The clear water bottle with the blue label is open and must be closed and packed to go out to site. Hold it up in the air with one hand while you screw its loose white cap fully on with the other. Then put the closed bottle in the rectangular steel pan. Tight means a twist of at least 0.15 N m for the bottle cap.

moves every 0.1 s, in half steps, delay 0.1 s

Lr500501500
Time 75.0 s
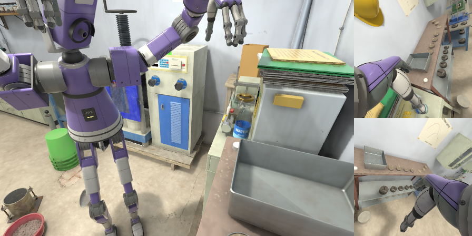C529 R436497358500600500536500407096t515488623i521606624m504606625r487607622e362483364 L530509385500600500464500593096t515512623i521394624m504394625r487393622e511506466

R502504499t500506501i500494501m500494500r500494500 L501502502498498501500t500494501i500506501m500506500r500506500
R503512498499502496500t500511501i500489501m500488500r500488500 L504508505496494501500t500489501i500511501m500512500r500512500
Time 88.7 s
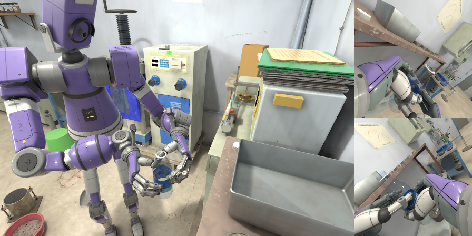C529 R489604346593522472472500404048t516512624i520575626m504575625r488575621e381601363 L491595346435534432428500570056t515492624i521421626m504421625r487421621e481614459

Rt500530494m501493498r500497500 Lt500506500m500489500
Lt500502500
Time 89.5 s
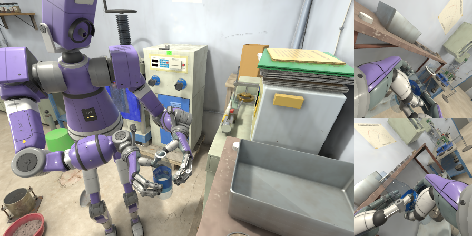C529 R489604346593523472471500404048t515512624i520575626m504575625r487576622e381601363 L492594348436535432427500569079t514500624i521407625m504406625r487406621e482614459

L536472533509496496500
L541462529515492494500t501499500i500502500m500501500r500501500
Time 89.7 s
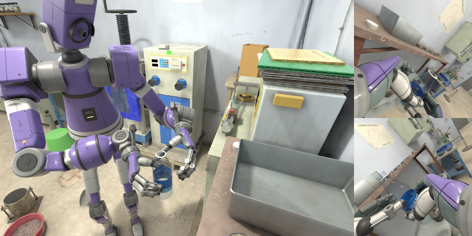C529 R489604346593522472471500404048t515512624i520575626m504575625r487576622e381601363 L496592351437537432427499568079t514500624i521406625m504406625r487406621e484612461

L544450520523488491500t501493500i500508500m500506500r500507500
L547440508532484487500t500488500i500513500m500512500r500512500e584442469
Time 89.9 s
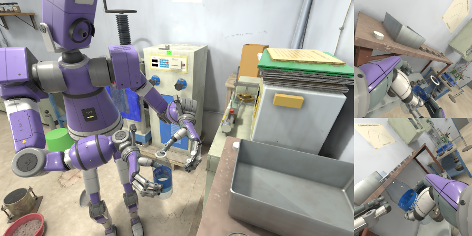C529 R489604346593522472471500404048t515512624i520575626m504575625r487576622e381601363 L500587354440544433424496565078t515500624i521408625m504407625r487406621e489609463

L549436499539480482500t500488500i500514500m500512500r500513500e596420455
L548436495540478481500t500488500i500506500m500512500r500511500
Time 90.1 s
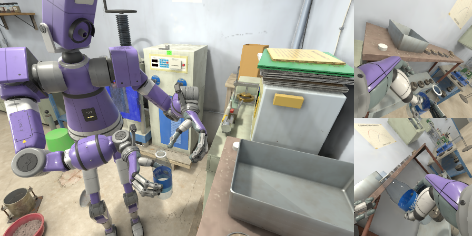C529 R489604346593523472471500404048t515512624i520575626m504575625r487576622e381601363 L506581355447556436420492559062t515492624i521416625m504414625r487415621e497603459

L546436496541478482500t500496500i500505500m500505500r500505500
L546440496541478482500t500497500m500504500r500503500
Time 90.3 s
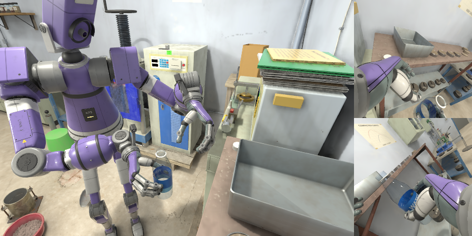C529 R489604346593522472471500404048t515512624i520575626m504575625r487576622e381601363 L512575354457569442414490551049t515485624i521421625m504421625r487421621e508592454

L549448496540478481500t500501500i500501500m501500500
L551454495542478479500t500494500i500503500m500503500
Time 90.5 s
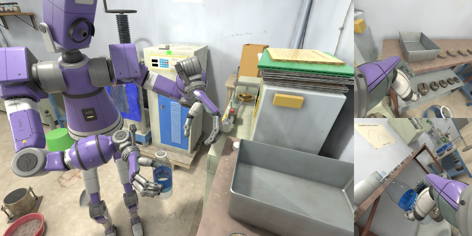C529 R489604346593522472471500404048t515512624i520575626m504575625r487576622e381601363 L517569354467580450410489542047t515485624i521423625m504423625r487422621e516579448

L557464493543476481500t500499500i500501500m500501500e520422426
L561482493543478481500t500495500i500502500m500502500e511430437
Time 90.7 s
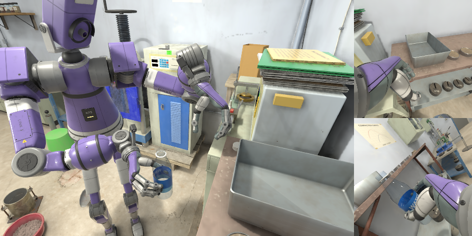C529 R489604346593522472471500404048t515512624i520575626m504575625r487576622e381601363 L524565354477590462406489531044t515483624i521424625m504424625r487423621e520570440

L563496491540480481500t500501500i500499500m500499500e504442450
L565504490539480482500m500499500e499448451
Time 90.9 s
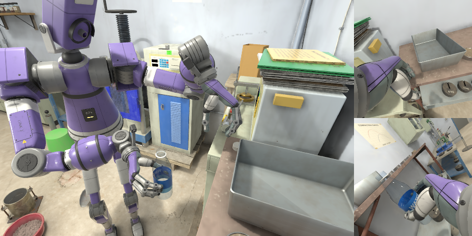C529 R489604346593523472471500404048t515512624i520575626m504575625r487576622e381601363 L531564354486596476403491522042t515481624i521425625m504424625r487423621e521562433

L559512492533482484500e494466457
L550518494525486487500e493486466
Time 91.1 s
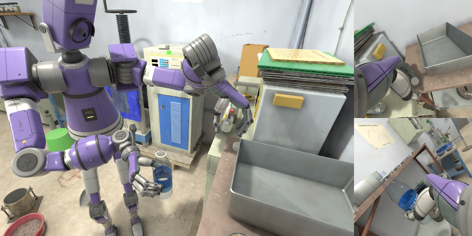C529 R489604346593523472471500404048t515512624i520575626m504575625r487576622e381601363 L538565354493599489401495513044t515482624i521424625m504423625r487423621e521556428

L536518496517492490500m500501500e495494479
L522520496510496493500
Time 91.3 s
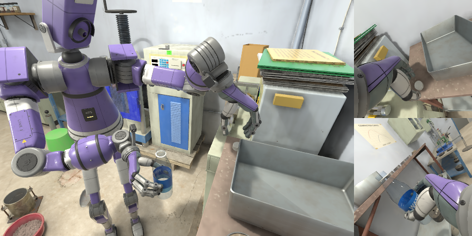C529 R489604346593523472471500404048t515512624i520575626m504575625r487576622e381601363 L544567354498600498400498507045t515483624i521424625m504423625r487423621e520554424

L510510497
hold
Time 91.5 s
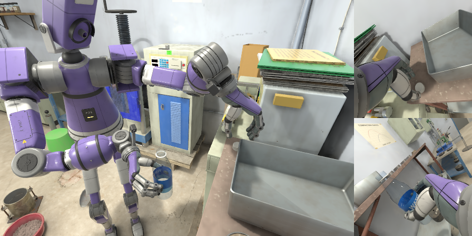C529 R489604346593523472471500404048t515512624i520574626m504575625r487576622e381601363 L546568353500600500400500506044t515483624i521424625m504424625r487423621e520554423

hold
hold
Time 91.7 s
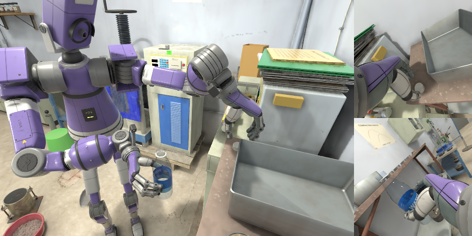C529 R489604346593523472471500404048t515512624i520575626m504575625r487576622e381601363 L546569353500600500400500507044t515483624i521424625m504424625r487423621e520554423

L500510500
L500520500
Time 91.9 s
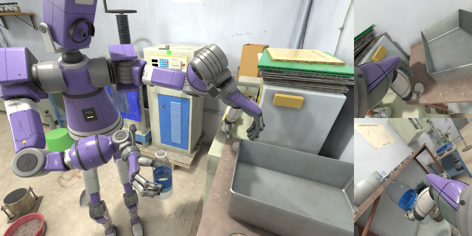C529 R489604346593522472471500404048t515512624i520575626m504575625r487576622e381601363 L546569353500600500400500507044t515483624i521424625m504424625r487423621e520554423

L499528498
L499530498
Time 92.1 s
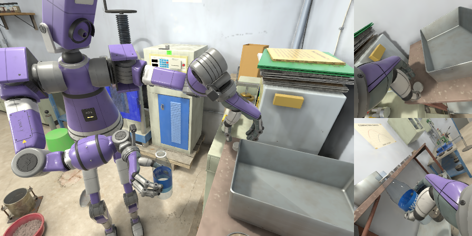C529 R489604346593523472471500404048t515512624i520575626m504575625r487576622e381601363 L546572353500600500400500507044t515483624i521424625m504424625r487423621e520555423

L500526500
L500522500
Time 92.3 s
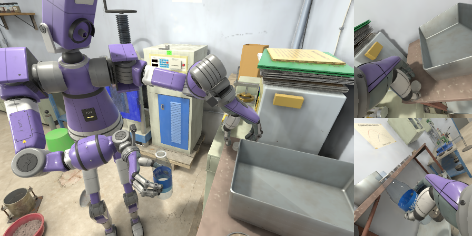C529 R489604346593523472471500404048t515512624i520575626m504575625r487576622e381601363 L546575353500600500400500507044t515483624i521424625m504424625r487423621e520556424

L500516500
L500512500
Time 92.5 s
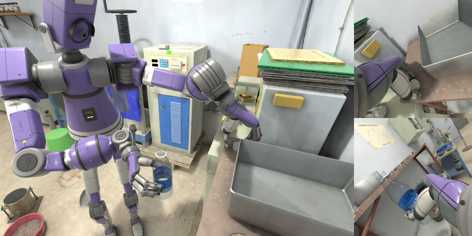C529 R489604346593523472471500404048t515512624i520575626m504575625r487576622e381601363 L546577353500600500400500507044t515483624i521424625m504424625r487423621e520558425

hold
hold
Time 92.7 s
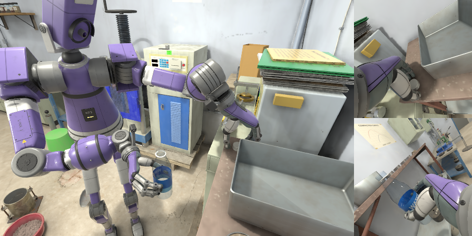C529 R488604346593522472471500404048t515512624i520574626m504575625r487576622e381601363 L546577353500600499400500507044t515483624i521424625m504424625r487423621e520558425

hold
Lm500499500
hold
L500506500t500499500
L500502500t500497500i500502500m500502500r500503500
Lt500495500i500504500m500504500r500505500
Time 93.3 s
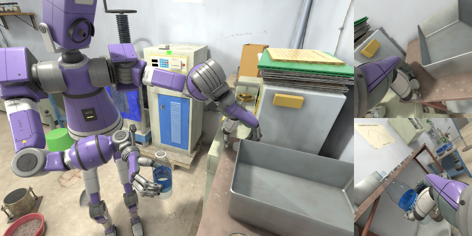C529 R489604346593523472471500404048t515512624i520574626m504575625r487576622e381601363 L546577353500600499400500506044t515483624i521424625m504424625r487423621e520558425

hold
Rt502530495i500481496m500493499r500495499 Lt500495500i500504500m500504500r500505500
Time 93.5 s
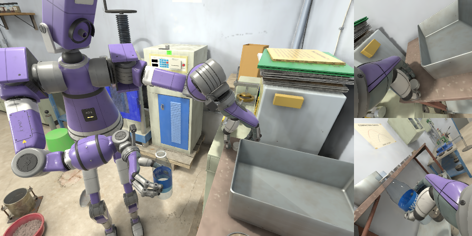C529 R489604346593523472471500404048t515512624i520575626m504575625r487576622e381601363 L546577353500600500400500507040t515481624i521426625m504427625r487426621e520558425

Lt500496500i500504500m500504500r500505500
Lt500496500i500504500m500504500r500505500
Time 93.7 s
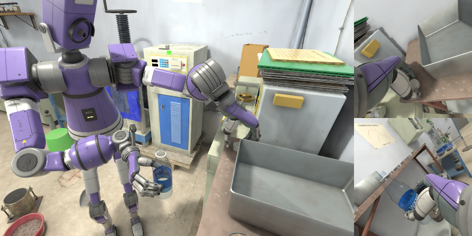C529 R489604346593522472471500404048t515512624i521574626m504575625r487576622e381601363 L546577353500600500400500507036t515479624i521428625m504429625r487429621e520558425

Lt500495500i500504500m500504500r500505500
Lt500495500i500504500m500504500r500505500
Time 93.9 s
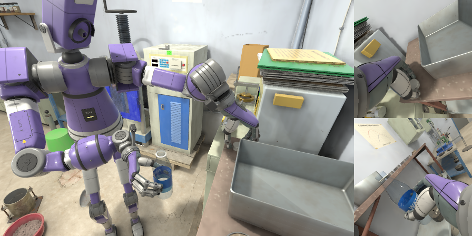C529 R489604346593522472471500404048t515511625i521574626m504575625r487575621e381601363 L546577353500600500400500507032t515478625i521431625m504431625r487432621e520558425

Lt500494499i500504500m500504500r500505500
Lt500494499i500504500m500504500r500505500
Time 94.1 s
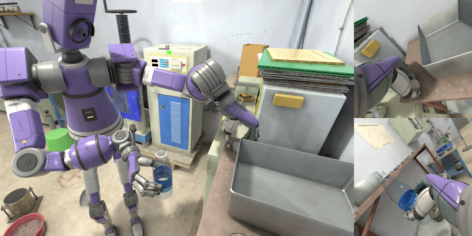C529 R489604346593522472471500404048t515511625i521574626m504575625r487575621e381601363 L546577353500600500400500507028t515476625i521433625m504434625r487435621e520558425

Lt500499499i500504500m500502500r500505500
Lt500490498i500504499m500502499r500501500
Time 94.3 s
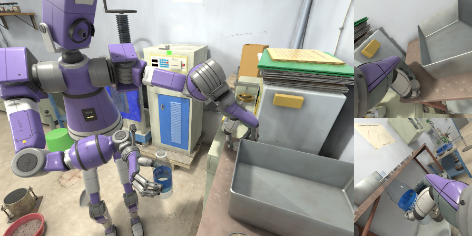C529 R489604346593522472471500404048t515511625i521574626m504575625r487575621e381601363 L546577353500600500400500507026t515475624i521434625m504435625r487438622e520558425

Lt502479494i500509497m500505498
Lt503470490i500514495m500507497
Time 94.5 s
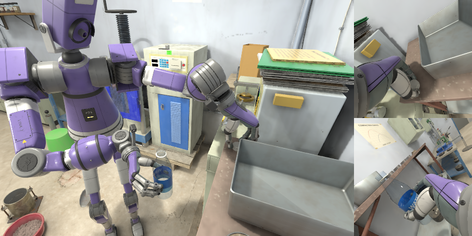C529 R489604346593523472471500404048t515511625i521574626m504575625r487575621e381601363 L546577353500600500400500507025t515475624i521435625m504435625r487440621e520558425

Lm501508497
L499492498t502474491i499515495m501510496r500501500
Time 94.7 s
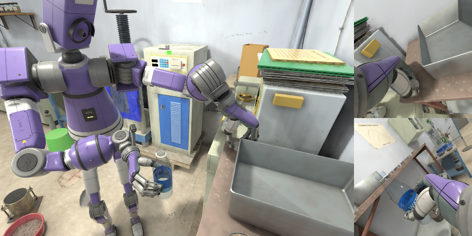C529 R489604346593522472471500404048t515511625i521574626m504575625r487575621e381601363 L546577353500600500400500507022t516472624i522435625m503434625r487439622e520558425

L496482498
L485464496500494500500t501482495i499511497m500509497e499476486
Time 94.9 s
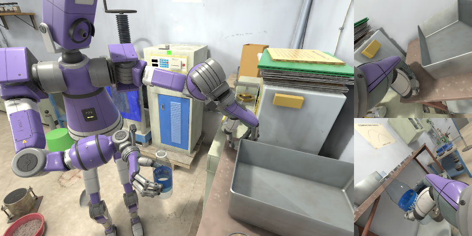C529 R489604346593523472471500404048t515511625i521574626m504575625r487575621e381601363 L546576353500600500400500507022t516472624i522435625m504434625r487439622e520558425

L471452494500488500500t501483495m500508497e502442486
L457454492500482500500e503410493
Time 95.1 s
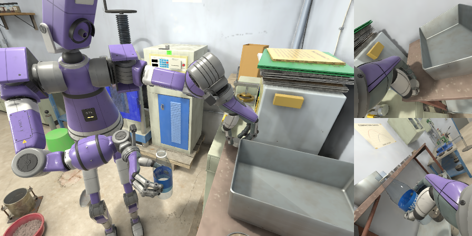C529 R489604346593523472471500404048t515511625i521574626m504575625r487575621e381601363 L543572352500600500400500504022t516472624i521435625m504434625r487440621e520555423

L452464495501478502500t501479494i499512496m501509497e497402492
L449470495501476502500t502475491i499514495m501510496e489404488
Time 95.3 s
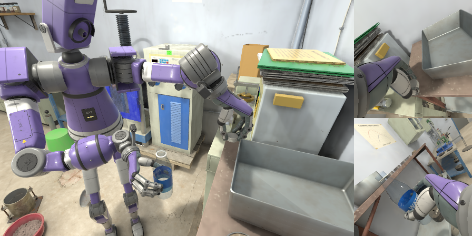C529 R489604346593522472471500404048t515511625i521574626m504575625r487575621e381601363 L538567352501600500400501496022t516472624i522435625m504434625r487440621e520546422

L434476491501468502500t502474491i499515495e476398473
L419482490500458500500e462398461
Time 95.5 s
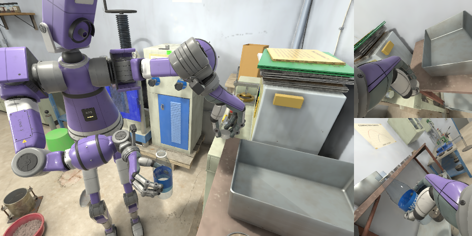C529 R489604346593523472471500404048t515511625i521574626m504575625r487575621e381601363 L532564351500600500401500486022t516472624i521436625m504434625r487440621e519535421

L407490488500452500500e449404450
Re500500500 L402498487501448502500e438418441
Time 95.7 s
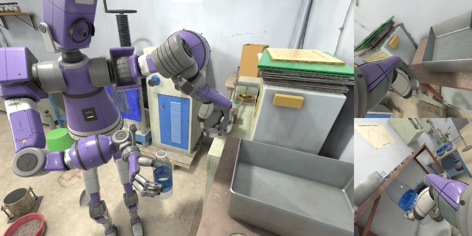C529 R489604346593522472471500404048t515511625i521574626m504575625r487575621e381601363 L523562350500600500405500470022t516472624i522436625m504434625r487440621e515524417

L399502487501446502500e431436436
L401502486500450500500e432452441
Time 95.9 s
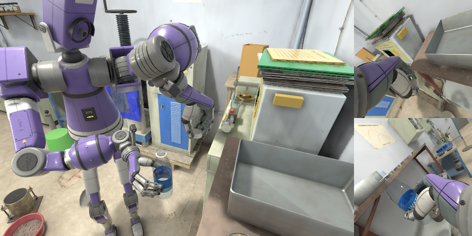C529 R489604346593523472471500404048t515511625i521574626m504575625r487575621e381601363 L512562349500600500413500451022t516472624i522436625m504434625r487440621e509515410

L406502486500458500500e438468446
L417508488501470502500e447480454
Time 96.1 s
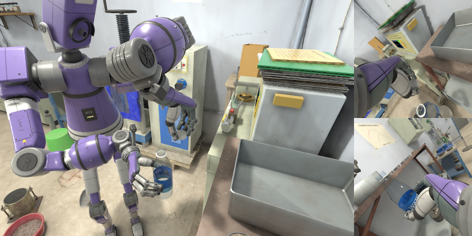C529 R489604346593522472471500404048t515511625i521574626m504575625r487575621e381601363 L501562347501600499423500436022t516472624i522436625m504434625r487440621e501509404

L441508491501484502500e459482471
L465506493501494502500e474488484
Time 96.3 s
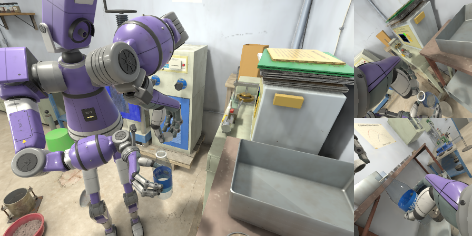C529 R489604346593523472471500404048t515511625i521574626m504575625r487575621e381601363 L493563346501600500430500429022t516472624i522436625m504434625r487440621e495507399

L483504497t502475491e488494494
Lt501483495i499510497m501508497
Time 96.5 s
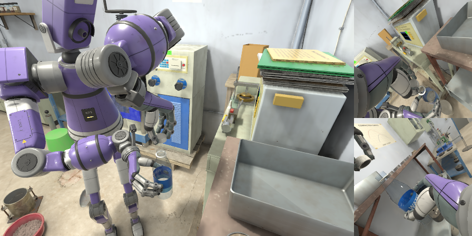C529 R489604346593523472471500404048t515511625i521574626m504575625r487575621e381601363 L490564346500600500431501428022t516472624i522436625m504434625r487440621e492505397

hold
hold
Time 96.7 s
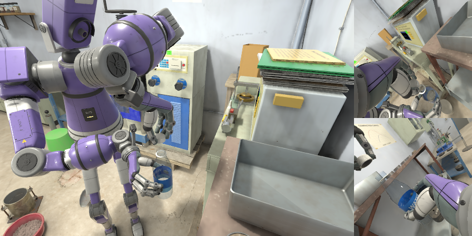C529 R489604346593522472471500404048t515511625i521574626m504575625r487575621e381601363 L490564346500600500431500428022t516472624i522436625m504434625r487440621e492505397

L501508502493500507500m500508497
L505518504485500513500
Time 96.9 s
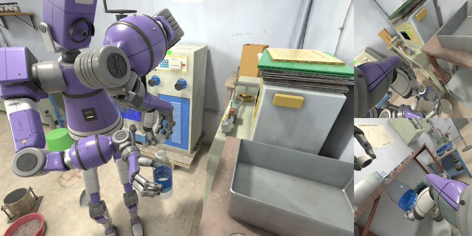C529 R489604346593523472471500404048t515511625i521574626m504575625r487575621e381601363 L489564346499600500431499428023t516472624i522436625m504434625r487440621e492505397

L507524507482500516500
L509526509485500516500
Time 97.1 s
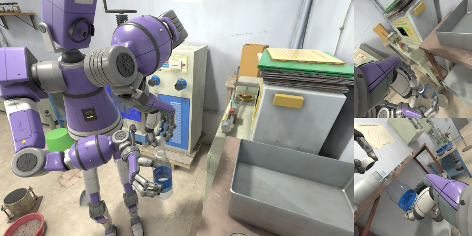C529 R489604346593523472471500404048t515511625i521574626m504575625r487575621e381601363 L490566346494600493431491428023t516472624i521436625m504434625r487440621e495505400

L506524505489500513500
L501520502491500509500
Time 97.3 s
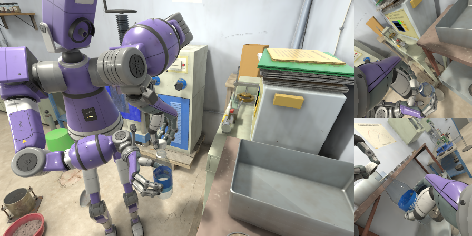C529 R489604346593523472471500404048t515511625i521574626m504575625r487575621e381601363 L491569347488599488432483429022t516472624i521436625m504434625r487440621e499507404

L500514500
L499508498
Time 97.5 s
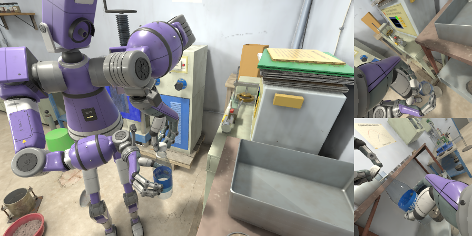C529 R489604346593523472471500404048t515511625i521574626m504575625r487575621e381601363 L491571347485598485433479429022t516472624i521436625m504434625r487440621e502508405

L495504496
L494502495
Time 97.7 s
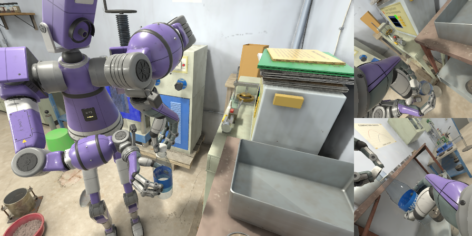C529 R489604346593523472471500404048t515511625i521574626m504575625r487575621e381601363 L490572346485598485433479429022t516472624i521436625m504434625r487440621e502509405

L494502495
Rt500530494m500493498r501496499 L495504494
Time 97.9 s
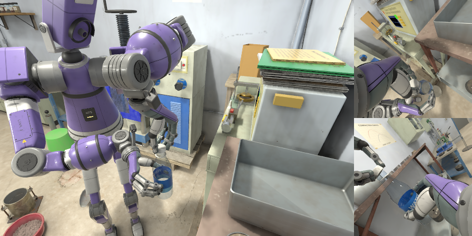C529 R489604346593522472471500404048t516512625i521574626m504575625r487575622e381601363 L490572346485598485432479429022t516472624i521436625m504434625r487440621e501509405

L496504495503500498500
L498506497505500494500
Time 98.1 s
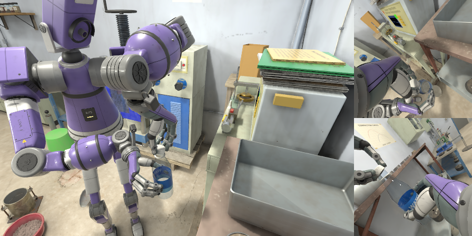C529 R489604346593522472471500404048t516512625i521575626m504575625r487575621e381601363 L489572345486598485432479429022t516472624i521436625m504434625r487440621e501509404

L499506498510500490500
L499504498514500485500
